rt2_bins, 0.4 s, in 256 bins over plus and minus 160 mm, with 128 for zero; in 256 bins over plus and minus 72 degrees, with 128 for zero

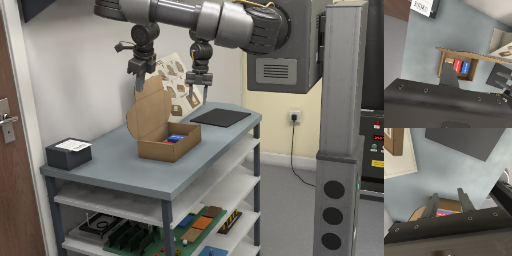R 508 -258 132, 7 13 -99, -93 -36 -12, 46. L 548 112 276, 31 -16 -94, 0 -98 17, 0. Base. Camera -297 1376 628, 43 -84 -32, -90 -44 -5

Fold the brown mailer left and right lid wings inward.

0 136 128 148 139 111 176 210 143 89 144 128 128 128 255 128 128 128
